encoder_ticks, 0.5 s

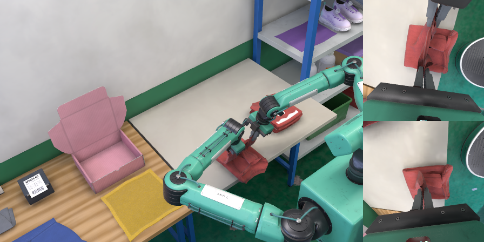R joints 105 31 -108 106 -92 61 -16, 596 -58 906, 24 20 -95, -97 -2 -25, 5. L joints 96 33 -98 107 82 -69 -14, 594 63 904, 25 -19 -95, -97 -2 -25, 4. Torso joints 546. Base. Camera -333 837 2243, 63 -36 -69, -57 -82 -9
3239,2397,816,3258,1001,2747,1865,5,3146,2422,930,3266,2985,1260,1892,4,546,0,0,2048

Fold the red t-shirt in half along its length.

3227,2412,776,3360,796,2709,2008,0,3129,2432,890,3366,2803,1280,2031,7,547,0,0,2048
